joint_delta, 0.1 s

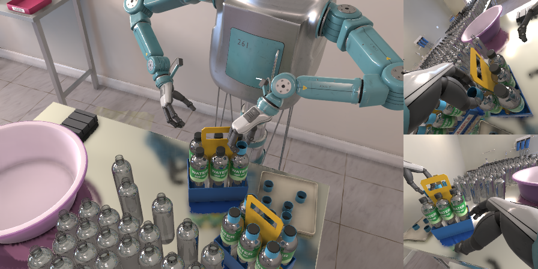R joints 29 69 -68 123 30 -8 89, 346 -131 166, -9 81 -57, 99 11 0, 77, tips 15 1 124, 22 93 125, 4 92 125. L joints 90 49 -99 124 52 -58 56, 433 123 241, 0 -1 -100, -86 50 0, 27, tips 15 -25 124, 21 -67 125, 4 -68 125. Torso joints 442. Base. Camera 1123 385 1003, -61 -36 -71, -52 85 2

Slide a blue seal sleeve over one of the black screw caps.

R500500500500500500500501t500499499i500500500m500500500 L485498495495481507505485t500494499i500502500m500503499 B500500500
